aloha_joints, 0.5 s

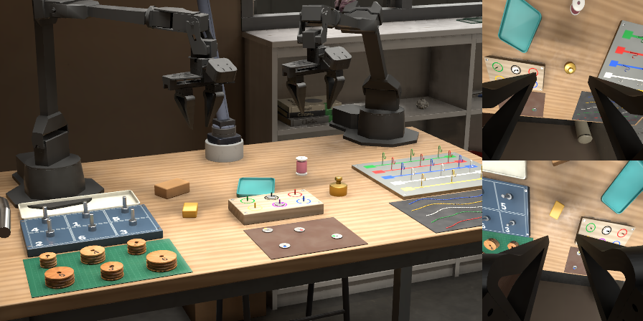R joints 40 1 93 -2 86 37, 344 -237 201, 2 -2 -100, -6 100 -2, 35. L joints 57 34 44 -2 103 53, 345 50 199, 2 4 -100, 5 100 4, 66. Camera 1783 -941 611, -84 46 -29, 49 87 -1
[0.988, 0.601, 0.764, -0.036, 1.802, 0.932, 1.00, 0.701, 0.026, 1.617, -0.027, 1.496, 0.641, 0.53]

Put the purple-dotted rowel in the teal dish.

[0.988, 0.391, 0.961, -0.034, 1.798, 0.932, 1.00, 0.733, 0.254, 1.477, -0.012, 1.413, 0.387, 0.48]
